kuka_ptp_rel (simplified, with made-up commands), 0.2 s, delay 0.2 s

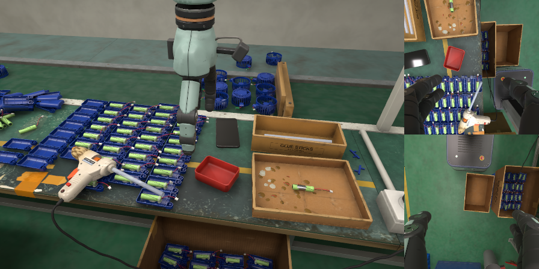R joints -34 41 -1 96 -38 65 -61, 530 48 257, 0 0 -100, 0 100 0, 152, tips 0 -92 177, 15 90 178, -15 90 178. L joints 30 16 1 108 -39 58 61, 463 501 233, -1 -1 -100, 0 -100 1, 118, tips 0 73 177, 15 -68 178, -15 -68 178. Torso joints 530. Camera 551 78 528, -14 78 -61, 98 17 -1

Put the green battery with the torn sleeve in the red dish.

L: PTP_REL {A1 -0.42, A2 6.76, A3 -0.35, A4 -8.14, A5 0.10, A6 1.52, A7 -0.96}
L: GRIP(90.2)
L: SET_thumb({thumb_x 0.0, thumb_y -5.3, thumb_z 0.0})
L: SET_index({index_x 0.0, index_y 6.7, index_z 0.0})
L: SET_middle({middle_x 0.0, middle_y 6.7, middle_z 0.0})
